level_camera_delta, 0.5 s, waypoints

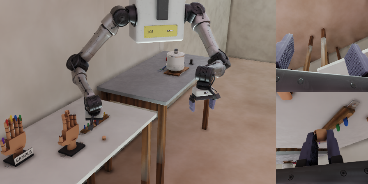R -241 839 1608, -7 87 49, -99 -1 -12, 19. L 317 668 1436, 0 100 0, -96 0 -27, 94. Camera 1719, 0 38 93, 100 0 0

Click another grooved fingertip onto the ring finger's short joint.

R483430474437527499481 L499500500500500500500
